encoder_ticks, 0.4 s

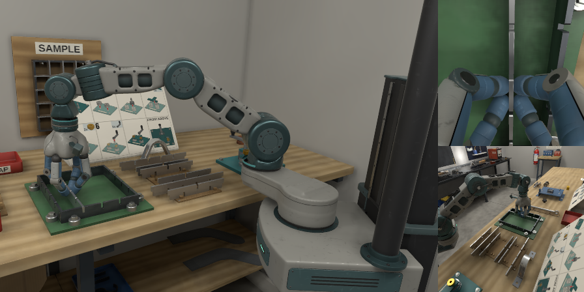R joints 53 -59 50 55 1 74 14, 671 -78 38, 1 0 -100, 99 -15 1, 11, tips 0 -15 156, 15 0 157, 0 15 157, -15 0 157. Torso joints 535. Base. Camera 314 793 440, -3 -96 -29, -100 2 6
2649,1375,2614,2677,2058,2893,2209,11,0,-15,156,15,0,157,0,15,157,-15,0,157,535,0,0,2048

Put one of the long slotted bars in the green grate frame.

2654,1391,2567,2682,2047,2938,2255,14,0,-17,156,16,0,156,0,17,157,-17,0,156,535,0,0,2048
